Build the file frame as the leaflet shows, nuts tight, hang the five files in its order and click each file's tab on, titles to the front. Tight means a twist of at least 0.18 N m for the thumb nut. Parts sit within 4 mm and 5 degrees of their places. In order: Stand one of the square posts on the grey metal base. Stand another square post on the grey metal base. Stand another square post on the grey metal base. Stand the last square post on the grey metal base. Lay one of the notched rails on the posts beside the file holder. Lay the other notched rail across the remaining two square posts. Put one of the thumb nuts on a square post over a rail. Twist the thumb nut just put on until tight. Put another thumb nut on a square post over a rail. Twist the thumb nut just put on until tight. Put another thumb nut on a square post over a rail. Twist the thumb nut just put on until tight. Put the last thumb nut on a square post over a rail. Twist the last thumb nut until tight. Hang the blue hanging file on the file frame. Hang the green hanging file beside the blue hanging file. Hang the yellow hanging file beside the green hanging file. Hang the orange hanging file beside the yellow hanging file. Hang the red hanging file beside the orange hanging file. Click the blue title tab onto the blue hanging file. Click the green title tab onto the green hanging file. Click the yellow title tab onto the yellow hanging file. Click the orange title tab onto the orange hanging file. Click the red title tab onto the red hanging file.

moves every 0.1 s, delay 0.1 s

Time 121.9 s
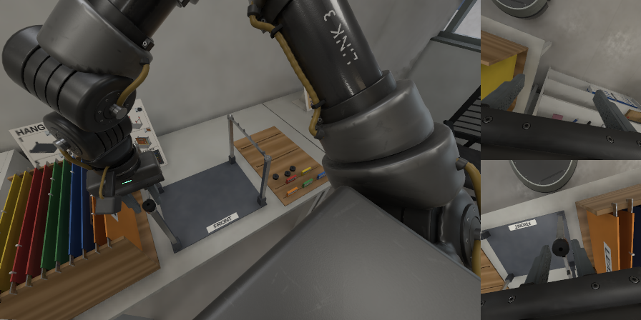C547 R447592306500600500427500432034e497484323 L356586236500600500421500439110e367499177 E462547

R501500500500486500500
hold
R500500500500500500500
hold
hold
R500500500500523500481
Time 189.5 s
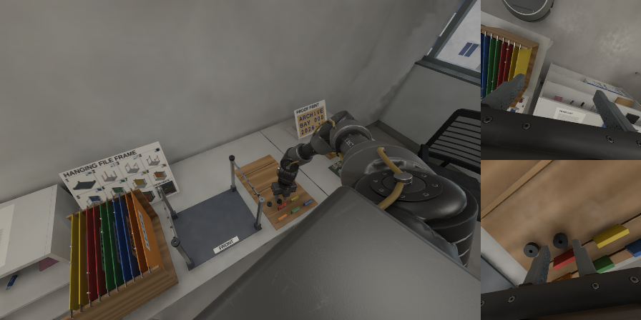C547 R551709380500600500598500519036e574585361 L356586236500600500421500439110e366499177 E462547

R499509501500497500500
R500512500500497500500
R499512500
R500508500
R500505500
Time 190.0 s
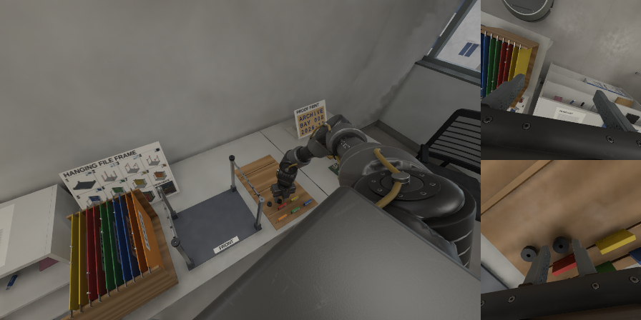C547 R551714380500600500598500522036e572589360 L356586236500600500421500439110e367499177 E462547

hold
hold
hold
R500500500500500500464
hold
hold
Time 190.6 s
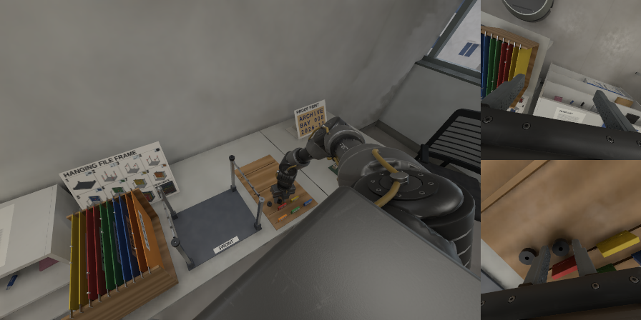C547 R551714380500600500598500522027e571589360 L356586236500600500421500439110e367499177 E462547

hold
hold
hold
R500486500500499500500
R499470500500498500500
R498454499500495500500
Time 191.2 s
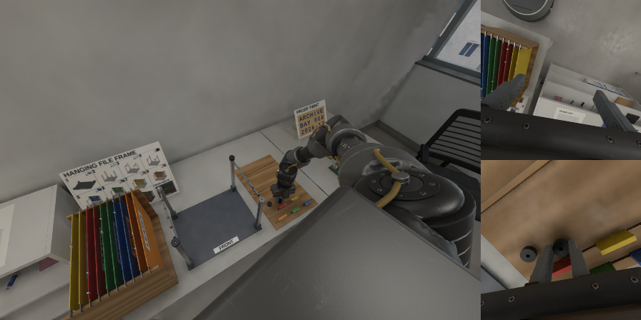C547 R551707380500600500597500523025e574584361 L356586236500600500421500439110e367499177 E462547

R496446497500490500500
R493442495500484500500
R491442494499479500500
R489443494499476500500
R489442495499475500500
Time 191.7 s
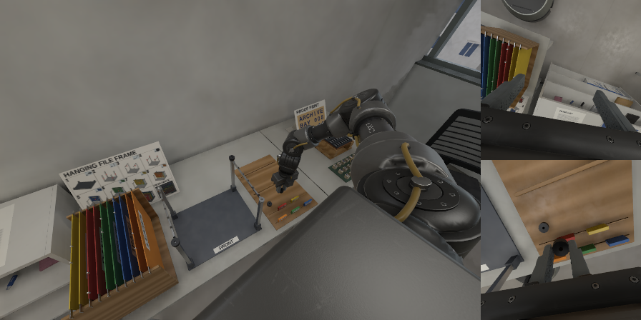C547 R547680378499600501587500550025e586565362 L356586236500600500421500439110e366499177 E462547

R489444494499475499500
R488443494499474499500
R483445493500473499500
R476447493500471500500
R467454492499469500500
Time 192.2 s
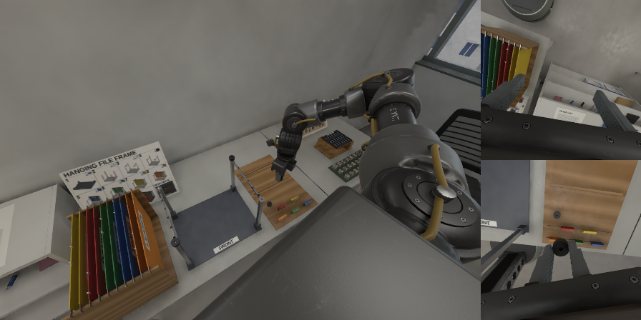C547 R539652375499600501556500583025e590553361 L356586236500600500421500439110e366499177 E462547

R458462492499468499500e467479514
R449473492499469499500e454481518
R444483493500470499500e447484518
R442492493500472500500
R441497493500474500500
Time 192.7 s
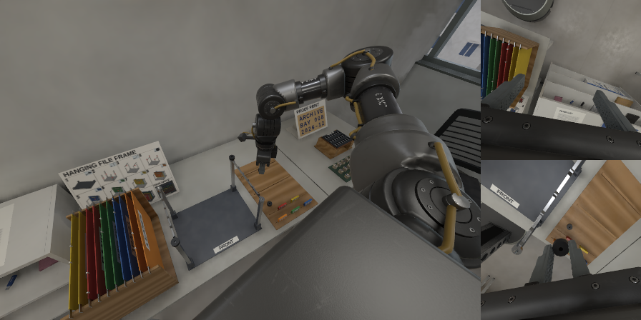C547 R514640371500600500505500600025e569544369 L356585236500600500421500439110e367499177 E462547

R442500493499476500500
R441500493500475501500
R441500493500475501500
R441500493500475501500e441496497
R441500493500475500500
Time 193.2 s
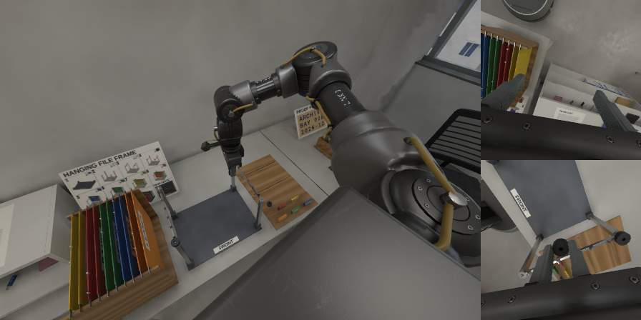C547 R485640368500600499463500593025e539543371 L356585236500600500421500439110e367499177 E462547

R441499494500475500500
R440499493500475500500
R441500493501475501500
R442501493501475501500
R443500494500475501500
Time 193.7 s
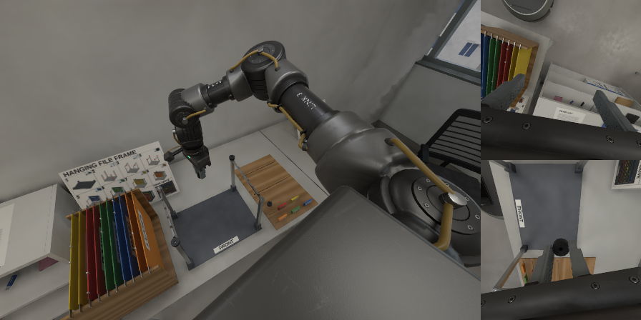C547 R455640365500600500427500568025e510543363 L356585236500600500421500439110e367499177 E462547

R442500493500475500500
R441500493500475500500
R442500494501476500500
R445501495501477501500
R457506495501481501500
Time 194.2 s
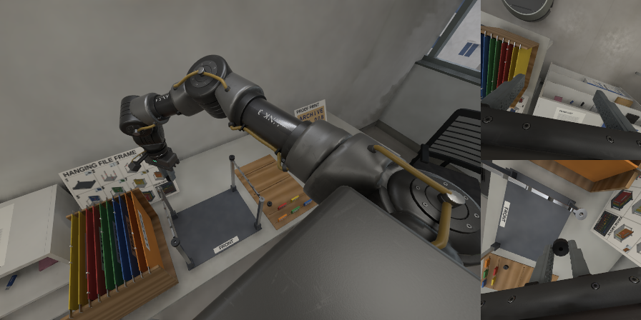C547 R426640362501600499405501531025e481546344 L356585236500600500421500439110e367499177 E462547

R472510497500487501500
R487508500
hold
R501500501501500500500
hold
